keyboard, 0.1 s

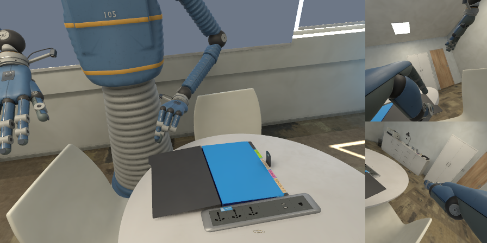R -513 366 605, 4 99 -10, 28 -11 -95, 46, tips 92 165 119, 47 229 154, 8 245 163, -31 231 155. L -145 559 805, -37 68 -63, -3 67 74, 20, tips 27 -43 198, 28 -107 200, 11 -70 119, -18 -64 107. Camera 1388, -3 51 86, 100 7 0

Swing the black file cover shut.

R> x1 L> a5 f11 s1 j1
